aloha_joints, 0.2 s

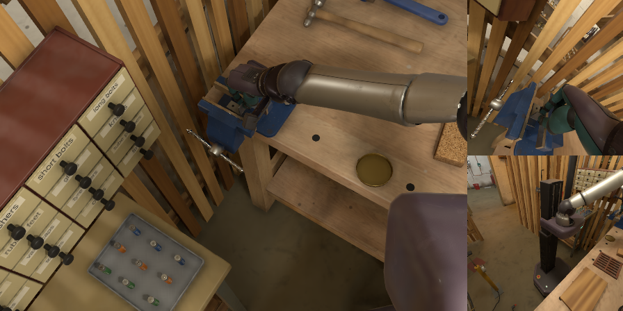R joints -48 56 34 75 -41 14 10, 271 660 138, 1 14 -99, 10 99 14, 0, tips 15 38 124, 17 52 125, 6 44 68, -10 41 61, -21 40 55. Torso joints 778. Camera -142 266 1098, 28 32 -91, 55 -82 -12
[-0.833, 0.980, 0.600, 1.301, -0.717, 0.250, 0.175, 0.00, 0.015, 0.038, 0.124, 0.017, 0.052, 0.125, 0.006, 0.044, 0.068, -0.010, 0.041, 0.061, -0.021, 0.040, 0.055, 0.778]

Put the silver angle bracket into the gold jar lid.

[-0.765, 0.905, 0.687, 1.330, -0.702, 0.330, 0.148, 0.00, 0.016, 0.042, 0.123, 0.018, 0.048, 0.124, 0.006, 0.044, 0.068, -0.010, 0.040, 0.061, -0.021, 0.040, 0.055, 0.779]
